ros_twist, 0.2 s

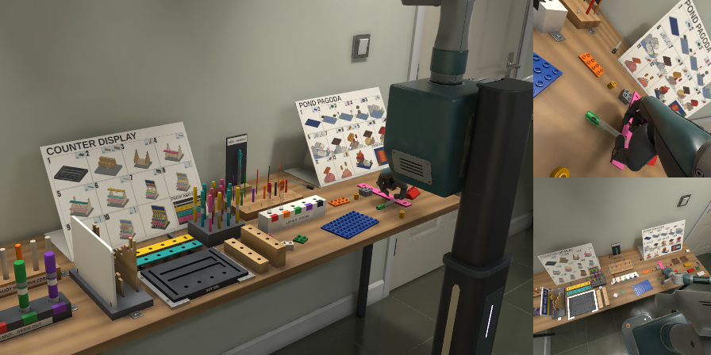R 395 -324 24, 1 -18 -98, 100 1 1, 10, tips 17 29 107, 18 65 108, 7 43 74, -10 40 66, -21 39 60. Base. Camera -707 1146 785, 71 -60 -37, -64 -77 4

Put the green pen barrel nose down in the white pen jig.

twist: {linear: {x: 0.001, y: -0.003, z: 0.000}, angular: {x: -0.69, y: 0.00, z: 0.00}}
gripper: {position: 0.011}
thumb: {thumb_x: 0.000, thumb_y: 0.000, thumb_z: 0.000}
index: {index_x: 0.000, index_y: 0.000, index_z: 0.000}
middle: {middle_x: 0.000, middle_y: 0.000, middle_z: 0.000}
ring: {ring_x: 0.000, ring_y: 0.000, ring_z: 0.000}
little: {little_x: 0.000, little_y: 0.000, little_z: 0.000}
cmd_vel: {linear: {x: 0.000, y: 0.000}, angular: {z: 0.00}}
